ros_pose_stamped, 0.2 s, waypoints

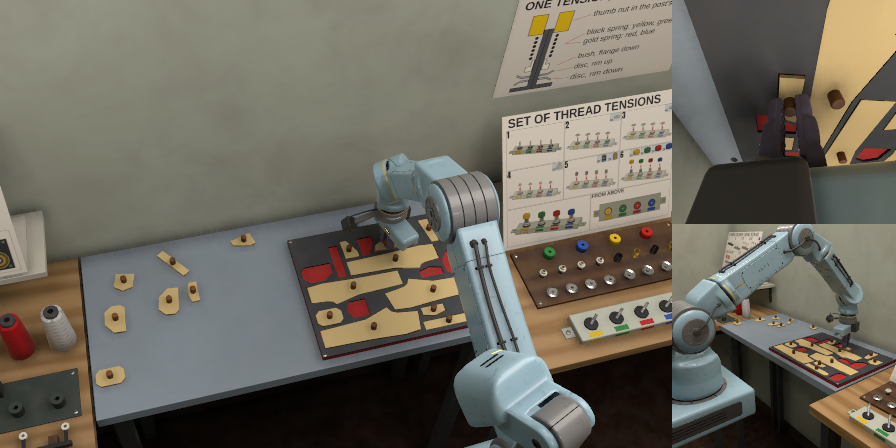R 669 -7 32, 0 0 -100, -97 -25 0, 10. Base. Camera -252 468 1343, 59 -23 -78, -30 -95 5
pose: {position: {x: 0.6691, y: -0.0072, z: 0.0316}, orientation: {x: 0.790, y: -0.613, z: 0.001, w: 0.002}}
gripper: {position: 0.0101}
base: {forward: 0.0000, left: 0.0000, turn_left: 0.000}

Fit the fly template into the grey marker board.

pose: {position: {x: 0.6692, y: -0.0070, z: 0.0268}, orientation: {x: 0.790, y: -0.613, z: 0.001, w: 0.002}}
gripper: {position: 0.0005}
